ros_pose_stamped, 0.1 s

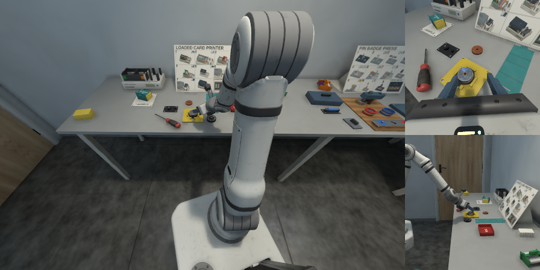R 595 -43 70, 73 26 -63, 35 -94 1, 68. Base. Camera -3 127 567, 62 -19 -76, -30 -95 0
pose: {position: {x: 0.5951, y: -0.0433, z: 0.0704}, orientation: {x: -0.888, y: -0.163, z: -0.425, w: 0.070}}
gripper: {position: 0.0678}
base: {forward: 0.0000, left: 0.0000, turn_left: 0.000}

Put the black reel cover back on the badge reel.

pose: {position: {x: 0.5625, y: -0.0864, z: 0.0630}, orientation: {x: -0.898, y: -0.108, z: -0.424, w: 0.044}}
base: {forward: 0.0002, left: 0.0000, turn_left: 0.000}
